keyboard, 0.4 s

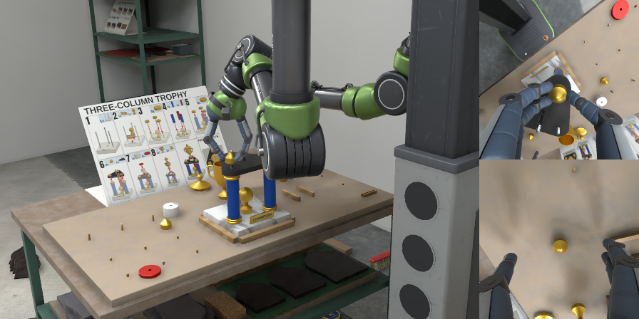R 101 574 1619, 0 100 -1, 42 0 -91, 126, tips 0 -75 145, 12 74 147, -12 74 147. L -40 423 1282, 2 100 -3, -100 2 8, 18, tips 0 18 145, 12 -18 147, -12 -17 146. Base. Camera 638, -1 32 95, 100 4 0

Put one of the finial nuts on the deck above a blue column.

L> f10 x15
